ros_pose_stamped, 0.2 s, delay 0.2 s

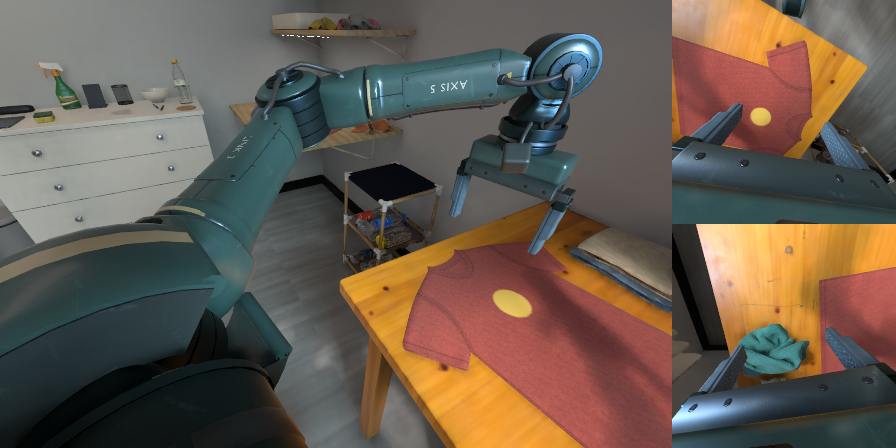R 488 -245 958, 0 0 -100, 0 100 0, 110. L 489 180 981, 0 0 -100, 0 100 0, 110. Base. Head 50 35. Camera 86 68 1224, 53 63 -57, 77 -64 0
right_pose: {position: {x: 0.4876, y: -0.2448, z: 0.9580}, orientation: {x: 0.000, y: -1.000, z: 0.000, w: 0.000}}
right_gripper: {position: 0.1100}
left_pose: {position: {x: 0.4889, y: 0.1797, z: 0.9810}, orientation: {x: 0.001, y: -1.000, z: 0.000, w: 0.000}}
left_gripper: {position: 0.1100}
base: {forward: 0.0000, left: 0.0000, turn_left: 0.000}
head: {pan: 0.874, tilt: 0.610}

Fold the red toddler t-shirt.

right_pose: {position: {x: 0.4873, y: -0.2448, z: 0.9582}, orientation: {x: 0.000, y: -1.000, z: 0.000, w: 0.000}}
left_pose: {position: {x: 0.4885, y: 0.1798, z: 0.9813}, orientation: {x: 0.000, y: -1.000, z: 0.000, w: 0.000}}
base: {forward: 0.0366, left: 0.0567, turn_left: -0.069}
